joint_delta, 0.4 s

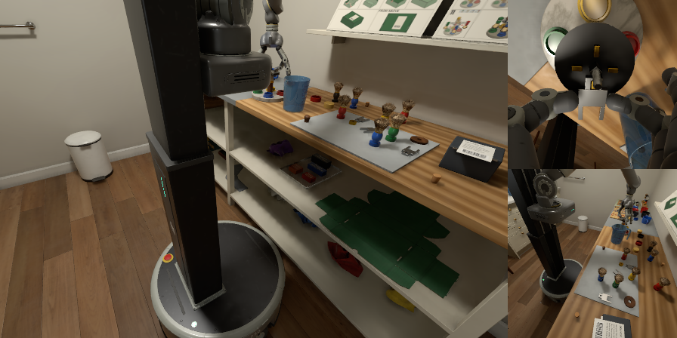R joints -32 48 15 82 -35 67 77, 526 411 994, -3 -8 -100, 74 -67 3, 31, tips 0 -28 158, 30 95 176, 0 26 160, -30 94 176. Torso joints 863. Base. Camera -251 -608 1226, 47 69 -55, 84 -55 3

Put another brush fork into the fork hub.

R508481503505497516473511t500494500i500526485m500505500r500525485 B500500500
